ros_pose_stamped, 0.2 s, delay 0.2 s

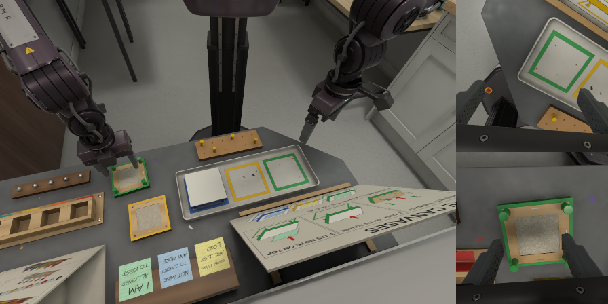R 447 -305 860, 0 0 -100, -33 95 0, 69. L 391 225 971, 0 0 -100, 64 -77 0, 110. Base. Camera 772 -25 1415, -56 3 -83, 2 100 2
right_pose: {position: {x: 0.4473, y: -0.3047, z: 0.8604}, orientation: {x: 0.165, y: -0.986, z: -0.002, w: 0.001}}
right_gripper: {position: 0.0688}
left_pose: {position: {x: 0.3908, y: 0.2254, z: 0.9709}, orientation: {x: -0.941, y: -0.338, z: 0.000, w: 0.001}}
left_gripper: {position: 0.1100}
base: {forward: 0.0000, left: 0.0000, turn_left: 0.000}

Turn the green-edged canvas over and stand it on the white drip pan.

right_pose: {position: {x: 0.4527, y: -0.2936, z: 0.8491}, orientation: {x: 0.173, y: -0.985, z: -0.002, w: -0.001}}
right_gripper: {position: 0.1100}
left_pose: {position: {x: 0.3904, y: 0.2254, z: 0.9710}, orientation: {x: -0.941, y: -0.338, z: 0.000, w: 0.000}}
